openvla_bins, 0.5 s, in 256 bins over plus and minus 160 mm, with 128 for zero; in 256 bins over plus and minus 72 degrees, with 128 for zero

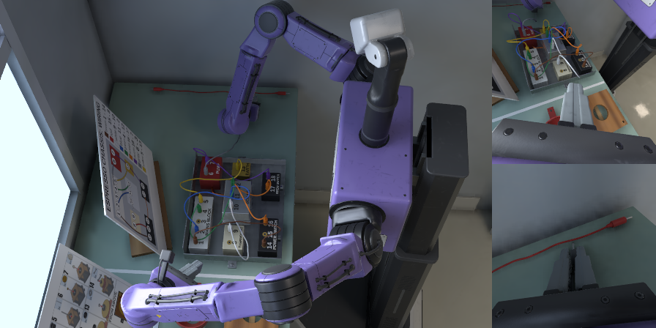R 19 -207 2081, 27 -38 88, 95 23 -19, 11. L -118 245 1515, 48 -25 84, 83 45 -33, 0. Base. Camera 1624, -3 -56 -83

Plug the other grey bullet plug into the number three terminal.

124 131 110 126 128 128 1 128 128 128 128 128 128 1 128 128 128
